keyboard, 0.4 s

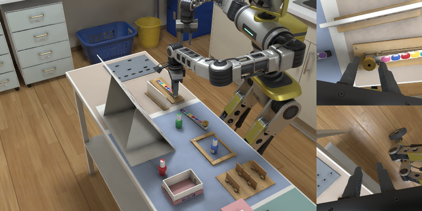R 140 823 1630, 0 100 0, 100 0 -3, 30. L 70 905 1309, 0 100 0, -16 0 99, 40. Base. Camera 950, 0 61 80, 100 1 0

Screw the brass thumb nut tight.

L> r14
